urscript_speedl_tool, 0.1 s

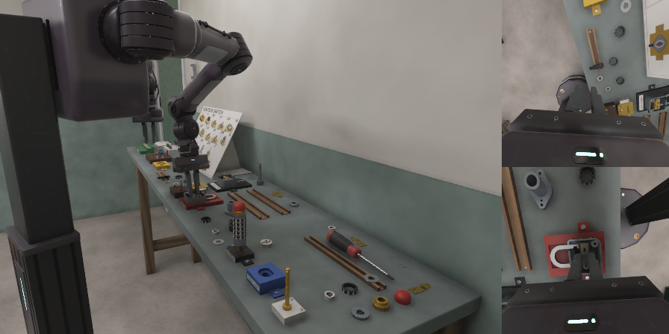R -193 371 1084, 10 97 -20, -89 0 -45, 12. L -398 240 1335, 0 100 0, 100 0 10, 18. Base. Camera 411, 0 26 97, 100 1 0

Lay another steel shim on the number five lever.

speedl(in_tool([-0.006, 0.003, 0.006, 0.00, 0.00, 0.00]), a=5) # right
rq_move(203) # right
speedl(in_tool([0.000, 0.000, 0.000, 0.00, 0.00, 0.00]), a=5) # left
rq_move(213) # left
set_base([0.000, 0.000, 0.00])
